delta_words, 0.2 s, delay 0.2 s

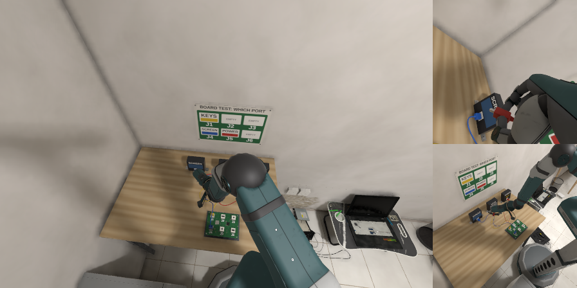R -84 840 452, -3 93 37, -61 -31 73, 2, tips 18 33 107, 19 57 109, 6 45 63. Base. Head 38 51. Camera 1028, 0 77 64, 100 0 0

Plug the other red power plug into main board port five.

R right 104 up 1 near 13 tipaway 15 ccw 10 tipright 22 close 2t501513493i502486491m500500500 B500500500
